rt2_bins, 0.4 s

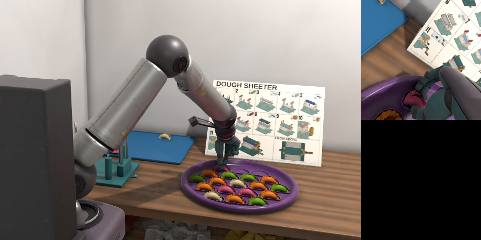R 572 -292 23, 0 0 -100, 100 -6 0, 31, tips 14 23 124, 24 69 125, 6 69 124, -10 41 61, -22 40 55. Base. Camera -701 -413 547, 94 20 -28, 22 -98 3

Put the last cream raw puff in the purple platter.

0 128 128 128 128 128 128 151 128 127 128 128 130 128 128 130 129 128 128 131 128 128 130 128 128 128
